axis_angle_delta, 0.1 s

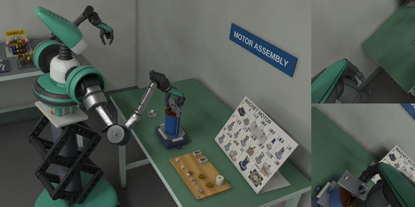R 391 -474 218, 1 -2 -100, 97 -24 2, 48, tips 15 15 124, 23 78 126, 6 78 126, -10 41 64, -22 40 57. L 410 183 338, -1 0 -100, -91 42 1, 8, tips 15 -31 124, 15 -63 126, 7 -44 74, -10 -40 66, -22 -39 59. Base. Camera -631 -1512 1161, 55 64 -54, 77 -64 3

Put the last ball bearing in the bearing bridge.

right position: 0.0 0.0 0.4; gripper: 4.9; thumb: 0.0 0.0 0.0; index: 0.0 0.0 0.0; middle: 0.0 0.0 0.0; ring: 0.0 0.0 0.1; little: 0.0 0.0 0.1
left position: 0.0 0.0 0.0; gripper: 0.7; thumb: 0.0 0.0 0.0; index: 0.0 0.1 -0.1; middle: 0.0 0.0 0.0; ring: 0.0 0.0 0.0; little: 0.0 0.0 -0.1
base: 0.0 0.0 0.0
